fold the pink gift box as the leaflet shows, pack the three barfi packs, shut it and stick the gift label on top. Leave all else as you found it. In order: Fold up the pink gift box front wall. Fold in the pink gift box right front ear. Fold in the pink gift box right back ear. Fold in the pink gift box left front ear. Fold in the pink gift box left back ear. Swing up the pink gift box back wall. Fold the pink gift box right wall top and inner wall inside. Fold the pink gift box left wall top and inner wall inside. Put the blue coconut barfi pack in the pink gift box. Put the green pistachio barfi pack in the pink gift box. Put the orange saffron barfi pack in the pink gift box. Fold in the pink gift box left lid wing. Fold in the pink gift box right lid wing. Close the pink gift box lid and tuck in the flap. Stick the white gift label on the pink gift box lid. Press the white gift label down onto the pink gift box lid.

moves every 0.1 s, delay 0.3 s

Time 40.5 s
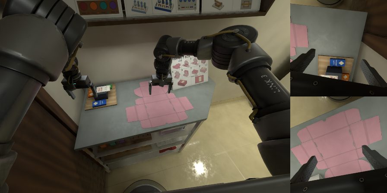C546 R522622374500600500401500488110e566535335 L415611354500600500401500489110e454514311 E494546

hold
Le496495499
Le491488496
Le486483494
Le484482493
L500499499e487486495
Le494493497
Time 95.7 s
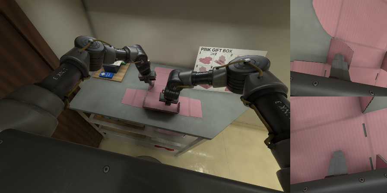C554 R537661353506595531598500481000e582562318 L512653388526595516596477482000e447560344 E511554

L508509501501500510540
L505505501501500504540
L504507501500500501535
R500514502 L508508501499501499500
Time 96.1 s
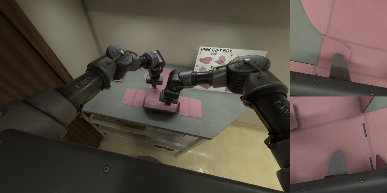C554 R537661353506595531598500481000e582562318 L517660387504598518598499481004e472565337 E511554

hold
R501514502 L507507501
L499499504
R501514502 L489487509500500501490
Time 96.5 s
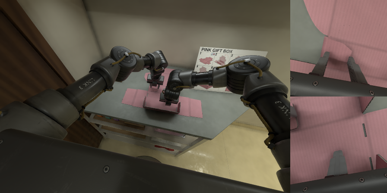C554 R538661353507595531598499480000e583562318 L518659387503598519598500481045e477565335 E511554

R501514502 L480480514500499500500
L476484514499500500473
L476489515497500500500
L480493514496500501500
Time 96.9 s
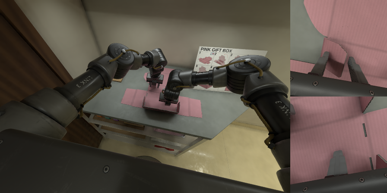C554 R537661353506595531598501481000e582562317 L516656388503598519598501480047e474563336 E511554

L488497510
hold
L500502503499500500500
hold
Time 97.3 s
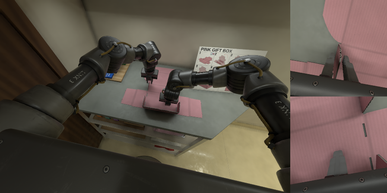C554 R537661353506595531598500481000e582562317 L507651393503599516598500481020e467559339 E511554

hold
hold
hold
L500503502
L500504502
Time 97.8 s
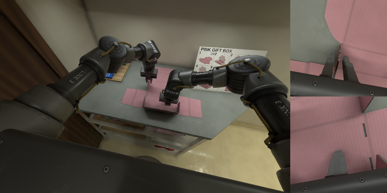C554 R537661353506595531598500481000e582562318 L506650393503599515598500481020e468559339 E511554

hold
hold
L501503503
hold
hold
